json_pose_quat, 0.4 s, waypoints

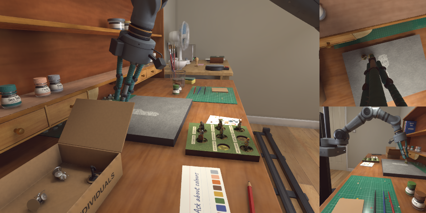R 776 -50 82, 38 -7 -92, 45 -86 25, 23. Base. Camera 489 464 245, 28 -90 -32, -96 -29 -2
{"arm": {"position": [0.776, -0.050, 0.082], "rotation": [0.086, 0.947, 0.253, 0.178], "gripper": 0.023}, "base": [0.000, 0.000, 0.000]}

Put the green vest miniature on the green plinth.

{"arm": {"position": [0.790, -0.054, 0.048], "rotation": [0.086, 0.947, 0.253, 0.179]}}
